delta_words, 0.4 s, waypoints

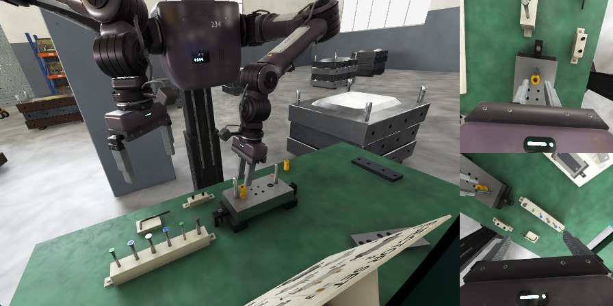R -183 209 394, 0 100 0, -41 0 -91, 110. L 17 353 522, -18 98 -10, -47 0 88, 32. Base. Camera 481, -3 45 89, 100 7 0

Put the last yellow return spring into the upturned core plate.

R right 0 tipaway 0 L right 31 up 20 away 42 tipaway 2 ccw 28 tipright 1 open 8 B500500500
